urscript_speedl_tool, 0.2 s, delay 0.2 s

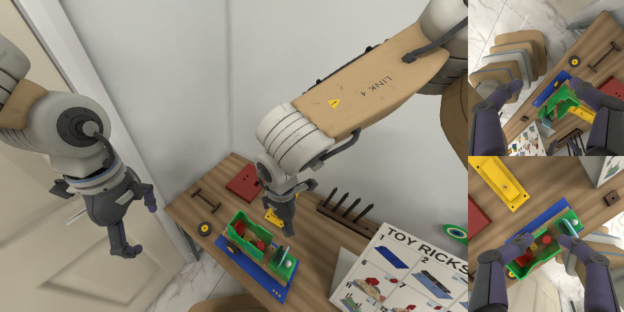R 128 415 207, 21 98 5, 24 0 -97, 32, tips 0 -25 146, 0 24 146. L -181 317 145, 1 100 1, -4 -1 100, 65, tips 0 42 146, 0 -40 147. Base. Head -7 41. Camera 1413, 0 66 75, 100 0 0

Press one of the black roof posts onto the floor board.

speedl(in_tool([0.214, -0.081, 0.089, 0.00, 0.00, 0.00]), a=5) # right
rq_move(188) # right
set_thumb([0.000, 0.000, 0.000]) # right
set_index([0.000, 0.000, 0.000]) # right
speedl(in_tool([-0.006, 0.002, 0.000, 0.00, 0.00, 0.00]), a=5) # left
rq_move(122) # left
set_thumb([0.000, 0.000, 0.000]) # left
set_index([0.000, 0.000, 0.000]) # left
set_base([0.000, 0.000, 0.00])
set_head([0.00, 0.00])
